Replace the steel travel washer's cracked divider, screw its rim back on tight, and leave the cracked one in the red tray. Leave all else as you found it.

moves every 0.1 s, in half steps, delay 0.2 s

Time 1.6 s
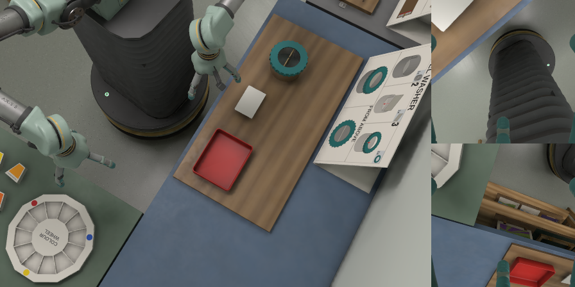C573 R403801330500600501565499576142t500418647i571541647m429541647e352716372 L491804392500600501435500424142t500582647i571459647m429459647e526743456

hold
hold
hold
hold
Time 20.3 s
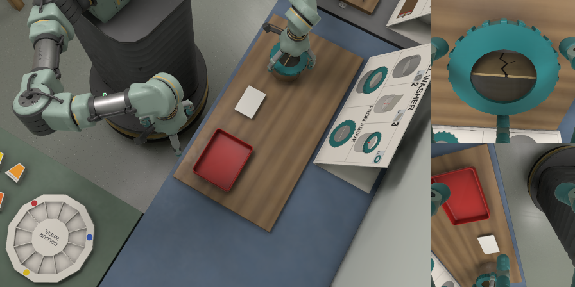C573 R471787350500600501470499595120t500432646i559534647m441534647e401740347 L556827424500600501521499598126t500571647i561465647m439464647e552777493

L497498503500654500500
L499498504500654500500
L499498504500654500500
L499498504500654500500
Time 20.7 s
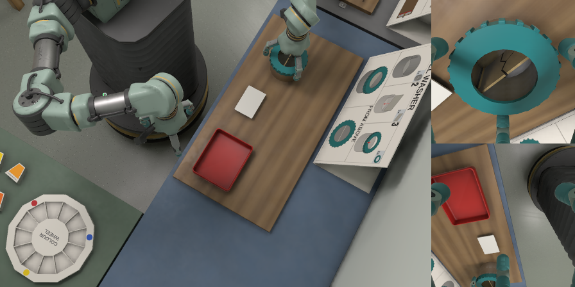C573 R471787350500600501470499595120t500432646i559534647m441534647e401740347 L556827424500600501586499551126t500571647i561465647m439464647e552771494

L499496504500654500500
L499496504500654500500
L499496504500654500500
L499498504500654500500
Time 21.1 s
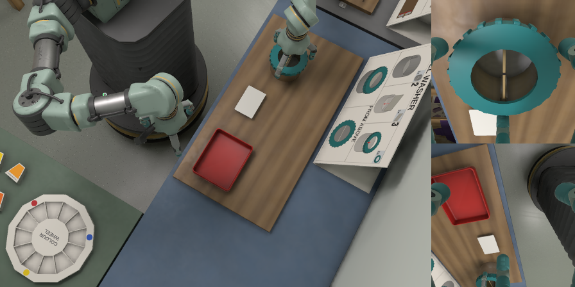C573 R471787350500600501470499595120t500432646i559534647m441534647e401740347 L556827424501600500596500470126t500571647i561465647m439464647e552767495

L501498504500654500500
L501498503499654502500
L501496503499654502500
L499496502500654500500
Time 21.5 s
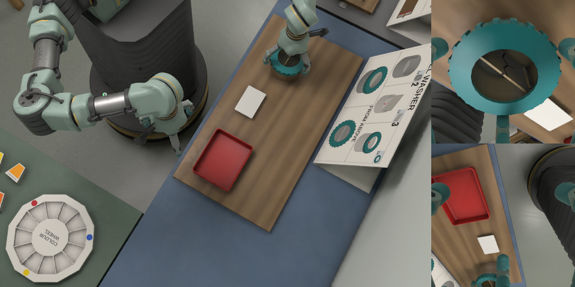C573 R471787350500600501470499595120t500432646i559534647m441534647e401740347 L556827425500600500543500410126t500571647i561465647m439464647e552763495

L499496502500656500500
L499498502500656500500
L500498500500656500500
L500498500500654500500
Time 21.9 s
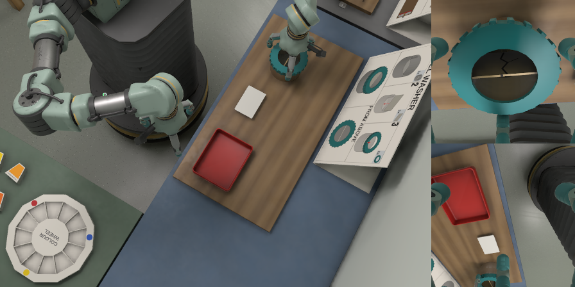C573 R471787350500600501470499595120t500432646i559534647m441534647e401740347 L556827424500600500471500404126t500571647i561465647m439464647e551759495

L500498500498654499500
L499496502500654500500
L499498502500654500500
L499496502500652500500
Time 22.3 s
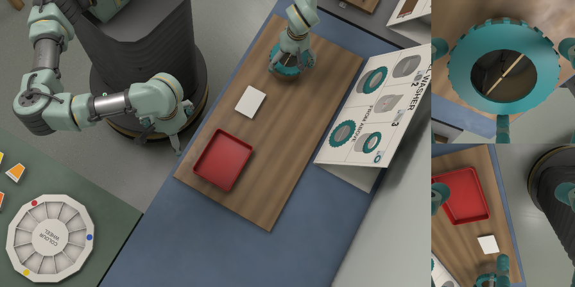C573 R471787350500600501470499595120t500432646i559534647m441534647e401740347 L557827424500600500410500457126t500571647i561465647m439464647e551756494

L500498500500640500500
L498498499500620500500
L498498499500592500500
L497496501500566500500
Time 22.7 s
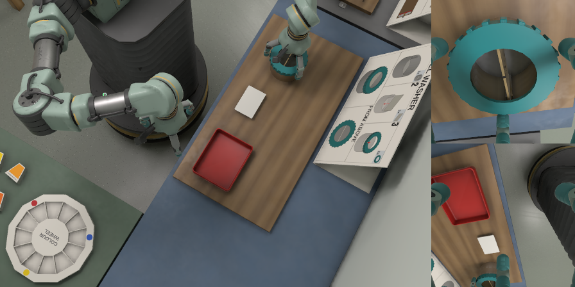C573 R471787350500600501470499595120t500432646i559534647m441534647e401740347 L557827424500600500409500542126t500571647i561465647m439464647e550754493

L499498504500538500500
hold
L499498502500506500500
hold
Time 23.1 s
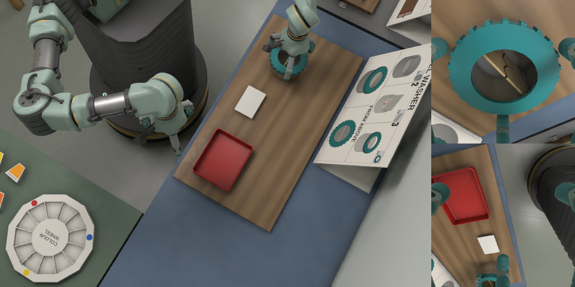C573 R471787350500600501470499595120t500432646i559534647m441534647e401740347 L557827424500600500424500565126t500571647i561465647m439464647e550753493

hold
hold
Lt500492500i493503500m507504500
Lt500488500i490505500m510506500
L499496504i490505500m510506500
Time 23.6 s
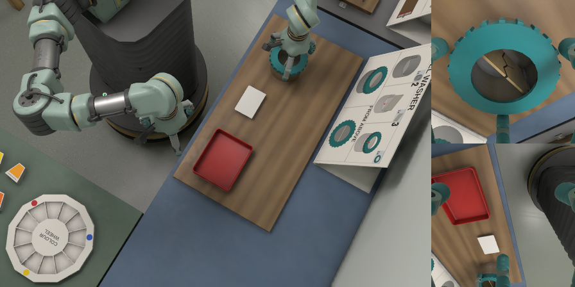C573 R471787350500600501470499595120t500432646i559534647m441534647e401740347 L557827424500600500425500566125t500571647i561465647m439464647e550753493

Lt500502500i501500500m500501500
L499496502t500490502i484510501m516510501
Lt500475500i465520496m534520496
L497502501t500463496i453527489m545526489
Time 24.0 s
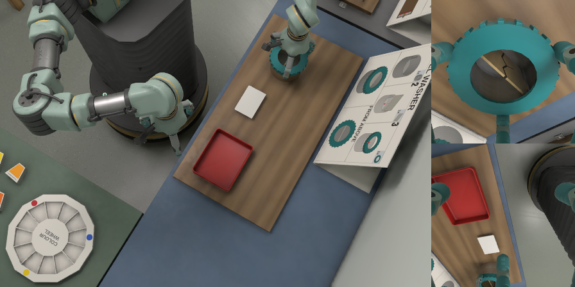C573 R471787350500600501470499595120t500432646i559534647m441534647e401740347 L557827424500600500425500566111t500565647i555469647m446469647e550753493

L497506503500498500500m544525489
L497508503500484500500t500464496
L499510502500466500500i455527489
L499510502500434500500i455528489e504526499
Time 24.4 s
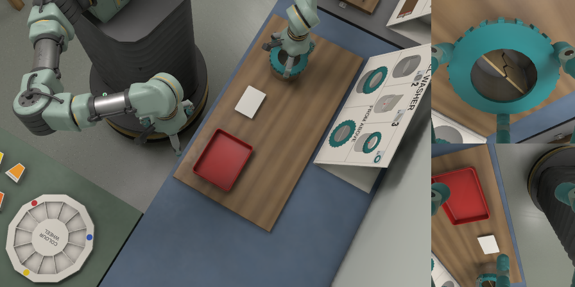C573 R471787351500600501470499595120t500432646i559534647m441534647e401740347 L557827424500600500425500566107t500563647i553469647m448470647e550753493

L499510502500406500500e504526499
L499510504500380500500
L499510504500364500500
L499510504500354500500
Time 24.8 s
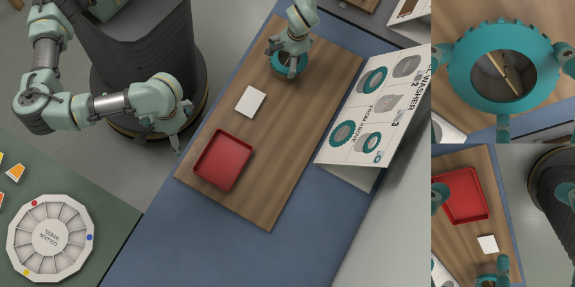C573 R470787351500600501470499595120t500432646i559534647m441534647e401740346 L557827424500600500404500529107t500563647i553469647m448470647e551755493

L499508504500350500500
L499508504500350500500
L499510504500350500500
L499510504500348500500
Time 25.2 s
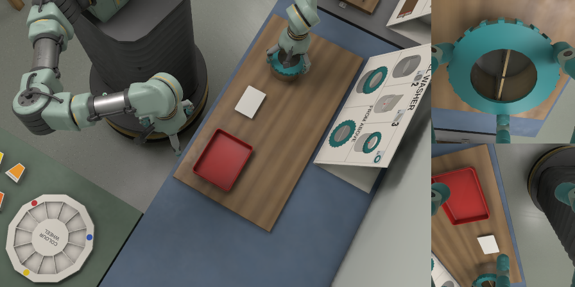C573 R470787351500600501470499595120t500432646i559534647m441534647e401740347 L557827424500600500407499462107t500563647i553469647m448470647e551758494

L499508504500348500500
L499508504502348501500
L499510504502348501500i456529489
L497510503502348501500
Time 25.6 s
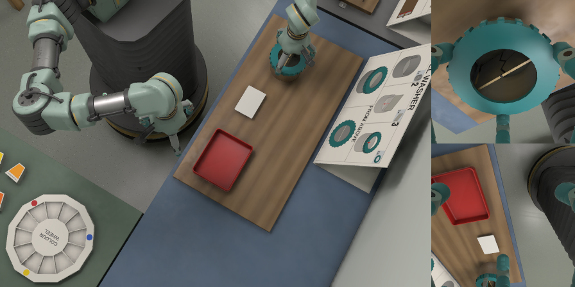C573 R470787350500600501470499595120t500432646i559534647m441534647e401740347 L556827424500600499473499404107t500563647i553469647m448469647e552760495

L499510504500348500500
L499510504500348500500
L499510502502348501500
L499510502502348501500e500536494
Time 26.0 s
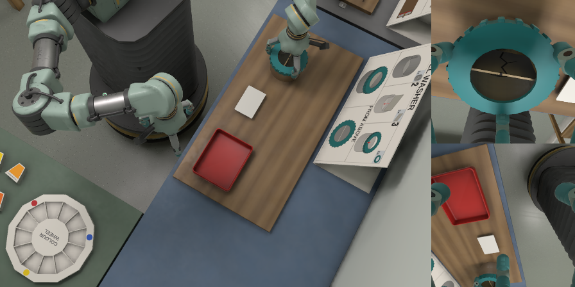C573 R470787350500600501470499595120t500432646i559534647m441534647e401740347 L556827424500600499542499409107t500563647i554470647m448469647e552763495

L499508502502348501500e500542494
L499510504500348500500i455528489m543526490e501544496
L499510504500348500500e499536497
L499510504499348502500e498536493
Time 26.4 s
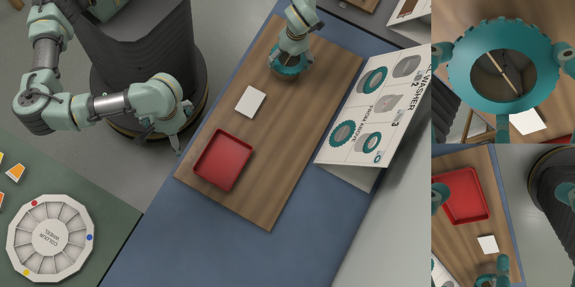C573 R470787350500600501470499595120t500432646i559534647m441534647e401740347 L556827424501600500597499477107t500563647i554470647m448469647e552768495

L499508504499348502500
L499510504499348502500
L499508504500348500500
L499508504500348500500
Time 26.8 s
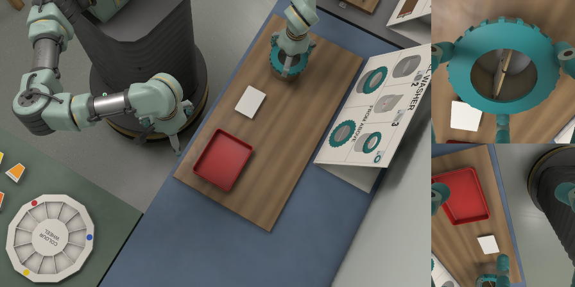C573 R470787350500600501470499595120t500432646i559534647m441534647e401739346 L556827424500600500589500546107t500563647i554470647m448470647e552772494

L499508504499348502500
L499506504499348502500
L499506504499350502500
L499506504500364500500
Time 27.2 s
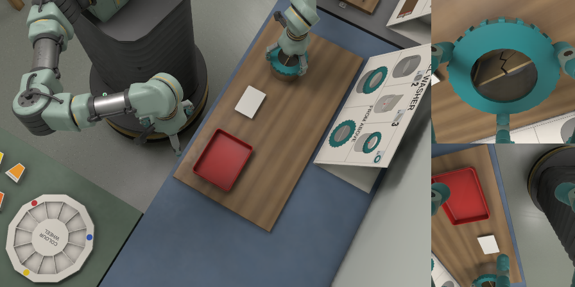C573 R471787350500600501470499595120t500432646i559534647m441534647e401740346 L556827424500600500528500596107t500564647i554470647m448470647e552776494

L499506504500382500500m543527490
L499506504500410500500
L497506503500434500500
L497506503500460500500
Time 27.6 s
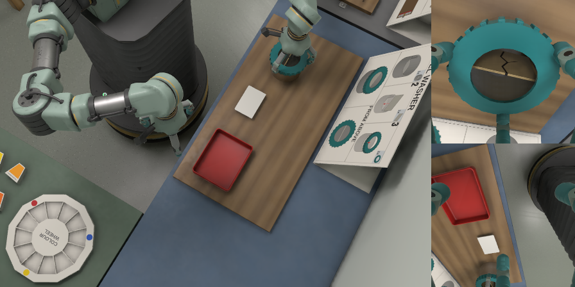C573 R471787350500600501470499595120t500432646i559534647m441534647e401739346 L557826424500600500459500591107t500564647i554470647m448470647e551780493

hold
hold
hold
hold
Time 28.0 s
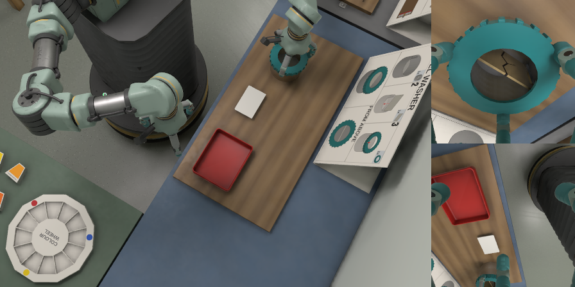C573 R471787350500600501470499595120t500432646i559534647m441534647e401739346 L557826424500600500439500579107t500563647i554470647m448470647e551781493

L497502503t500473499i466523495m533520495
L497498503t500491501i488508501m511507501
L497496503t500501500i501500500m499500500
Lt500502500i502499500m498499500
L497498503500506500500t500503500i503499500m498499500
L497496501500516500500t500504499i503498500m497498500
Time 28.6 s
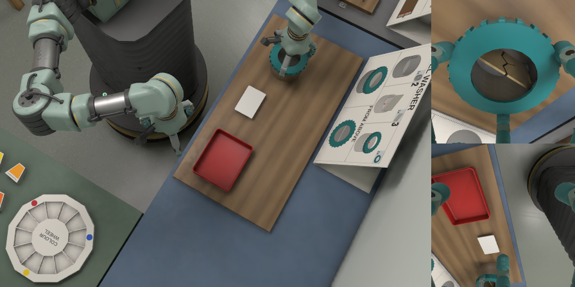C573 R471787350500600501470499595120t500432646i559534647m441534647e401739346 L557826424500600500439500579112t500566647i555468647m446469647e551781493

L497496501500540500500t500507500i507496500m493496500
L497496501500566500500t500504500i505497500m493496500
L497498501500600500500i502498500m496498500
L497498501498628499500t500499500
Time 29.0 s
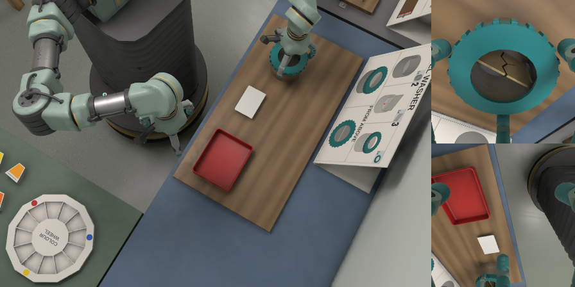C573 R471787350500600501470499595120t500432646i559534647m441534647e401739346 L556826424500600501453499588126t500572647i561465647m439465647e551780493

L497498501498646499500
L497496503500654500500
L499498504500656500500
L499496504500656500500e501472496
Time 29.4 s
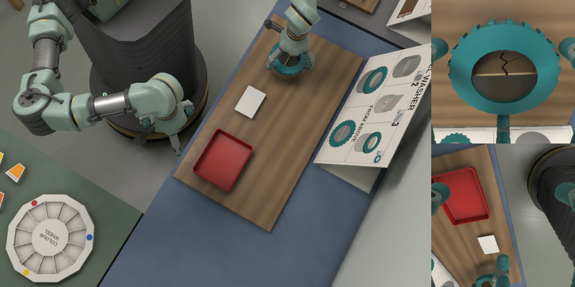C573 R471787350500600501470499595120t500432646i559534647m441534647e401739346 L556826424500600500533500594126t500571647i561465647m438465647e552775494

L499498504500656500500
L499498504500658500500
L499496504500658500500
L499496504500658500500
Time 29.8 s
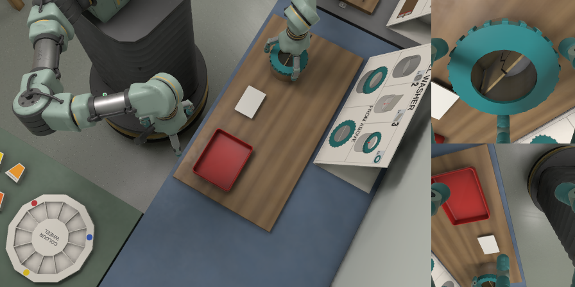C573 R471787350500600501470499595120t500432646i559534647m441534647e401740347 L556826424500600500588500548126t500571647i561465647m438465647e552771495

L497496503500656500500
L499498504500656500500
L499498504500658500500
L499498502500656500500
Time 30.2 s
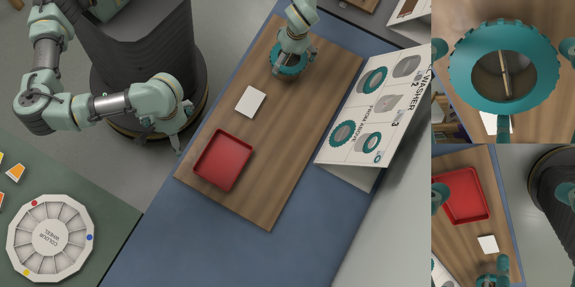C573 R471787350500600501470499595120t500432646i559534647m441534647e401740347 L556826424500600500594500466126t500571647i561465647m438465647e552766495

L499498502500642500500
L499496502500622500500
L499496502500592500500
L499496502500566500500
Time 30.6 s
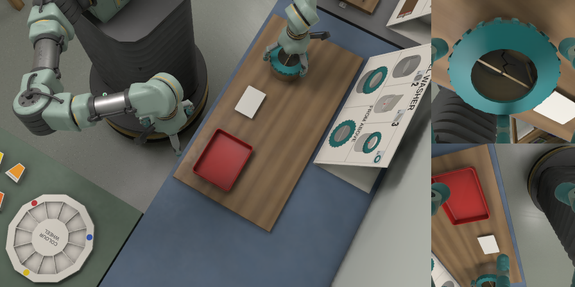C573 R471787350500600501470499595120t500432646i559534647m441534647e401740347 L556826424500600500542500409126t500571647i561465647m438465647e552762495

L499498504500538500500
hold
hold
L499498502
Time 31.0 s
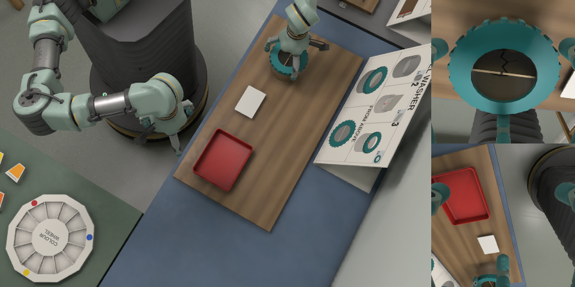C573 R471787350500600501470499595120t500432646i559534647m441534647e401740347 L556826424500600500514500401126t500571647i561465647m438465647e552761495

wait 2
Lt500491500i494504500m506503500
Lt500488500i491505500m509505500
Lt500489500i491505500m509505500
Lt500503500i492505499m509505499
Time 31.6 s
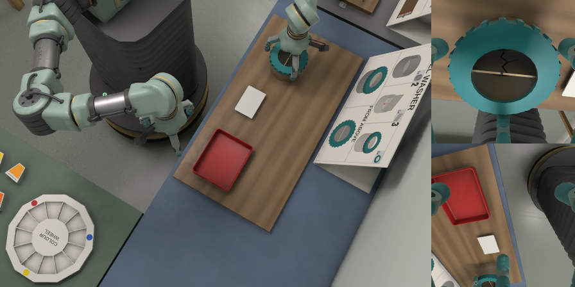C573 R471787350500600501470499595120t500432646i559534647m441534647e401740347 L556826424500600500514500401114t500565647i556467647m443467647e552761495

Lt500492502i485509501m515508501
Lt500476500i467519497m532518497
L500500500t500462496i454526490m545525491
L500504500500498500500
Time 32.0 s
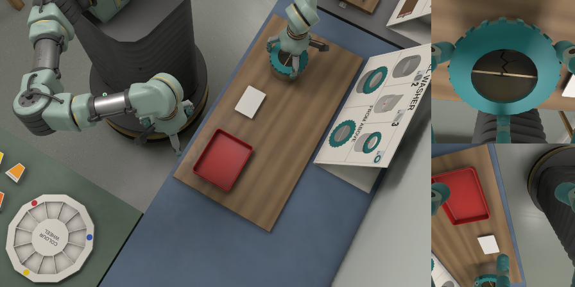C573 R471787351500600501470499595120t500432646i559534647m441534647e401740347 L556826425500600500514500401110t500565647i554470647m446470647e552761495

L499506502500484500500m545525490
L499504502500466500500
L499502502500434500500i454527489
L499500502500410500500
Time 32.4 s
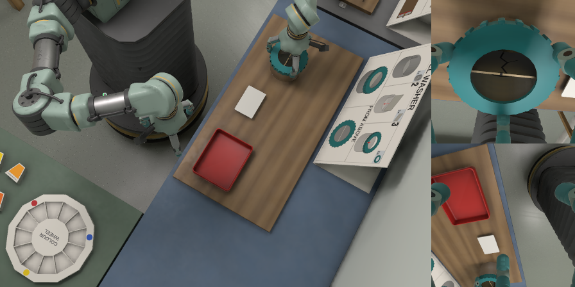C573 R470787350500600501470499595120t500432646i559534647m441534647e401740347 L556826424500600500520500402108t500562647i554469647m447469647e552761495

L499500502500402500500
L499498502500406500500
L497496501500410500500e500520494
L497496501500412500500
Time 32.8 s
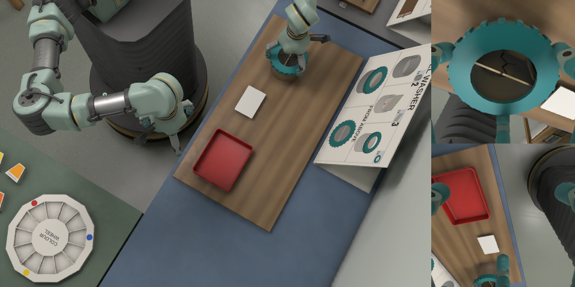C573 R471787350500600501470499595120t500432646i559534647m441534647e401740347 L556826424500600500562500422107t500562647i554469647m447469647e552763495

L497496501500422500500
L499496502500440500500
L499496502500464500500
L499496502500482500500
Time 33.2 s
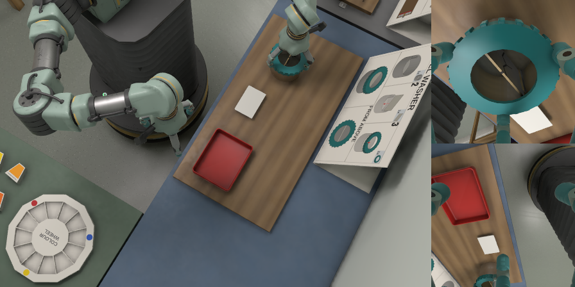C573 R471787350500600501470499595120t500432646i559534647m441534647e401740347 L556826424500600500588500452107t500562647i554469647m447470647e552766495

hold
hold
hold
R518500519500504500500 L499474502
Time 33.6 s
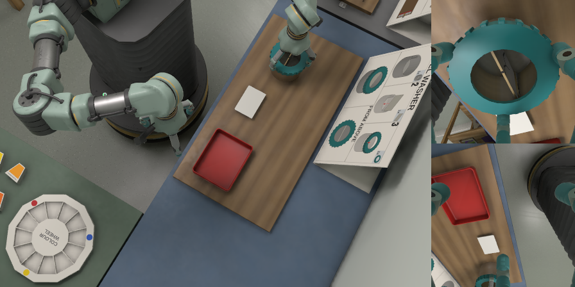C573 R471787350500600501470499595120t500432646i559534647m441534647e401740347 L556826424500600500593500462107t500562647i554469647m447470647e552766495

R541502538500508500500 L505452504500498500500
R570510564500512500500 L534444512500492500500
R589518582498514499500 L569454521500486500500
R601532592498516499500 L605474532500478500500
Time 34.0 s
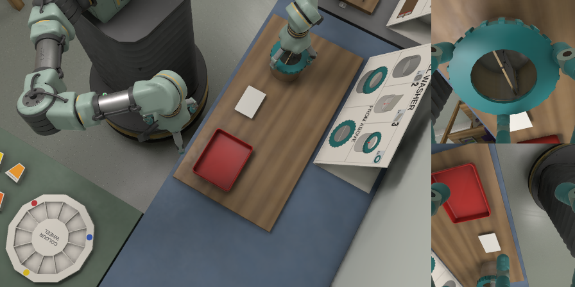C573 R477788356500600501474499596120t500432646i559534647m441534647e406740347 L558820425500600500593500464107t500562647i554469647m447470647e552763495

R605542598498518499500 L627486536500474500500
R604556595500518500500 L631494537500472500500
R602564593501518498500 L621496536498474499500
R597574589501516498500 L598496529499480497500
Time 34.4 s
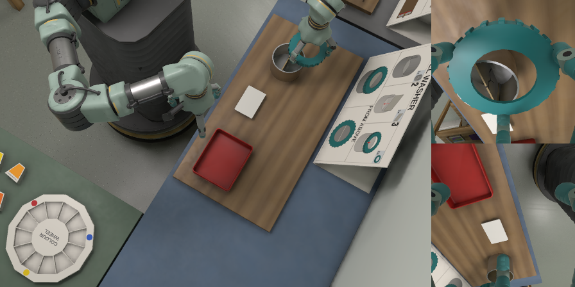C573 R491793369499600500482500598120t500432646i559534647m441534647e424743351 L575818429499600500597501475107t500562647i554469647m447470647e552761496

R592582587501516498500 L571496522499484497500
R587590583501516498500 L542496513
R583594577501516498500
R575590570499514497500
